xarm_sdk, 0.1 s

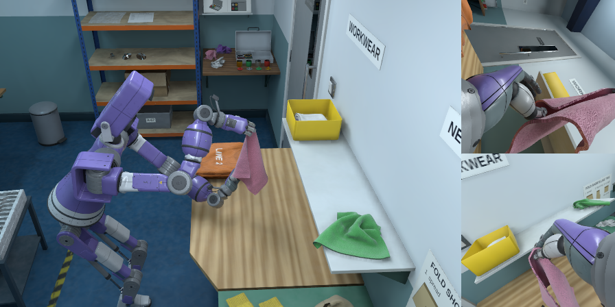R 674 12 1282, 62 54 -56, 71 -69 12, 0, tips 12 44 125, 22 52 126, 4 54 128, -13 47 121. L 674 62 1027, 73 -25 64, -23 -97 -11, 35, tips 15 -22 124, 21 -72 125, 4 -72 125, -13 -73 122. Base. Camera 519 -1460 2141, 4 83 -56, 100 -4 1
right.set_servo_cartesian([673.8, 12.3, 1281.6, 168.0, -55.0, 55.6])
right.set_gripper_position(0)
right.move_thumb(12.2, 44.0, 125.0)
right.move_index(21.7, 51.8, 125.9)
right.move_middle(3.8, 53.9, 127.9)
right.move_ring(-12.8, 47.0, 121.2)
left.set_servo_cartesian([673.8, 62.1, 1026.7, -9.8, -49.8, 173.9])
left.set_gripper_position(310)
left.move_thumb(14.6, -22.0, 124.2)
left.move_index(20.8, -71.9, 125.1)
left.move_middle(4.0, -72.0, 125.1)
left.move_ring(-12.6, -72.5, 121.6)
base.move(0.0, 0.0, 0.0)

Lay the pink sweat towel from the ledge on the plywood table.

right.set_servo_cartesian([673.8, 12.0, 1282.2, 168.0, -55.0, 55.5])
right.move_thumb(21.2, 89.2, 99.2)
right.move_index(18.6, 26.5, 112.3)
right.move_middle(5.8, 35.1, 117.4)
right.move_ring(-12.8, 46.8, 121.1)
left.set_servo_cartesian([674.7, 60.9, 1032.7, -9.9, -49.9, 172.9])
left.move_thumb(14.7, -21.7, 124.3)
left.move_index(20.8, -72.0, 125.0)
left.move_middle(4.0, -71.5, 125.1)
left.move_ring(-12.6, -71.9, 121.6)
base.move(0.1, -0.1, 0.0)
